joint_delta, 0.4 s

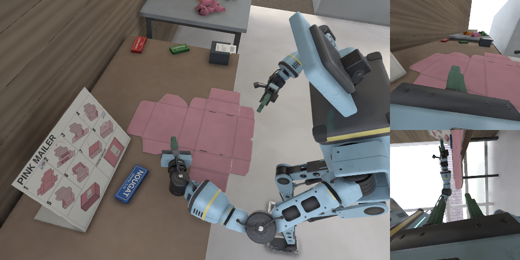R joints 86 90 -102 126 19 40 -71, 343 -229 802, 32 95 -5, 14 -10 -98, 47. L joints 89 32 -52 65 -41 48 -94, 697 122 857, 34 -94 -8, -93 -32 -18, 0. Torso joints 301. Base. Camera 525 801 1762, 8 -64 -77, -98 -20 6

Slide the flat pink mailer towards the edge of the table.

R614454615481082563767553 L500500500500500500500501 B500500500
